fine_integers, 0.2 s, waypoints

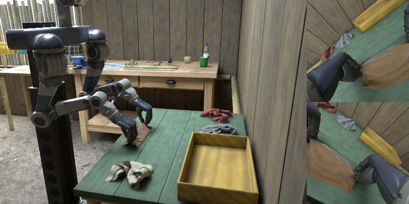R 366 -90 40, 9 8 -99, 99 5 9, 0, tips 16 39 125, 23 51 126, 4 51 125, -13 47 122, -28 49 109. L 378 105 40, 9 -8 -99, -99 5 -9, 0, tips 15 -41 125, 23 -53 126, 2 -48 126, -13 -47 122, -27 -49 110. Base. Camera 776 -1149 580, -26 92 -30, 97 26 -2
36591,-8986,4049,21562,22701,1891,0,1561,3861,12487,2266,5132,12596,436,5110,12516,-1280,4653,12207,-2791,4884,10925,37831,10548,3961,-21583,22691,-1898,0,1502,-4063,12471,2255,-5292,12647,202,-4756,12594,-1267,-4676,12177,-2717,-4912,10962,0,0,0

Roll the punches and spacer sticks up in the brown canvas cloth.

36824,-9057,4607,21519,22847,1710,0,1820,6992,11020,1916,3150,11640,462,4357,12066,-1280,4646,12207,-2783,4879,10925,37876,10581,4512,-21550,22847,-1641,0,1901,-7063,10988,1880,-3249,11705,446,-3869,12117,-1267,-4675,12179,-2707,-4909,10962,-10,-8,1
